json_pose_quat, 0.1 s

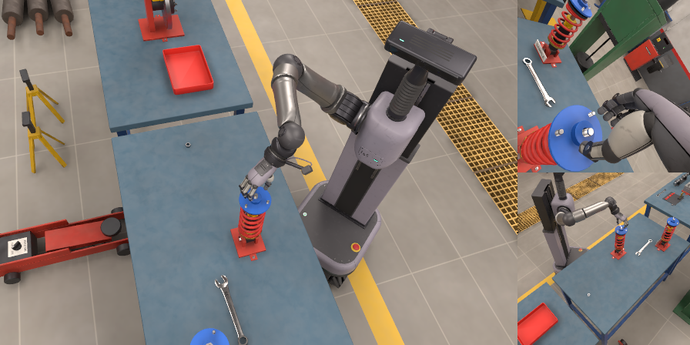R 548 -196 350, 0 0 -100, 95 -31 0, 44, tips 13 11 104, 18 68 106, 4 68 106, -11 68 102. Base. Camera 1082 65 1349, -49 -25 -83, -57 81 9
{"arm": {"position": [0.548, -0.196, 0.350], "rotation": [0.002, 0.808, 0.589, 0.001], "gripper": 0.044, "thumb": [0.013, 0.011, 0.104], "index": [0.018, 0.068, 0.106], "middle": [0.004, 0.068, 0.106], "ring": [-0.011, 0.068, 0.102]}, "base": [0.000, 0.000, 0.000]}

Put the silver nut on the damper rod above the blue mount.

{"arm": {"position": [0.548, -0.196, 0.355], "index": [0.018, 0.068, 0.105], "ring": [-0.011, 0.067, 0.102]}}
